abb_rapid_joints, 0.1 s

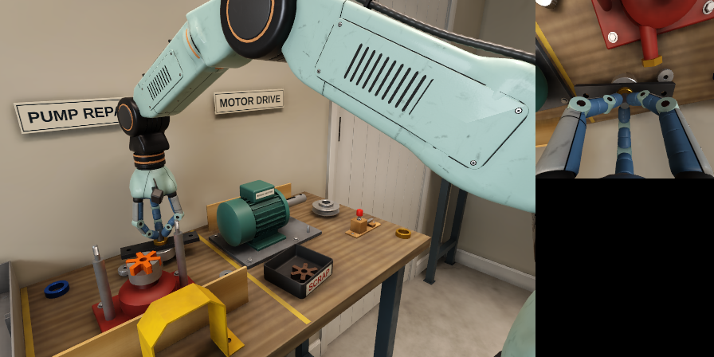R joints -16 48 64 -2 61 -32, 604 175 72, 0 1 -100, 66 75 1, 8, tips 0 -12 143, 11 5 144, -11 5 144. Torso joints 282. Base. Camera -28 329 390, 77 -55 -31, -58 -81 -2
MoveAbsJ [-15.7,48.3,63.7,-2.0,60.5,-32.4], vmax, fine, tool0;
g_MoveTo 8.1;
Set_thumb [0.0,-12.0,143.3];
Set_index [10.7,5.3,143.5];
Set_middle [-10.9,5.4,143.7];
Set_torso [282.4];
Set_base [0.0,0.0,0.0];

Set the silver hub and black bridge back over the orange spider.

MoveAbsJ [-15.7,48.1,63.8,-2.0,60.6,-32.4], vmax, fine, tool0;
g_MoveTo 9.7;
Set_thumb [0.0,5.5,132.1];
Set_index [-14.1,-7.6,124.8];
Set_middle [14.1,-7.5,124.7];
Set_base [-0.1,-0.2,0.0];
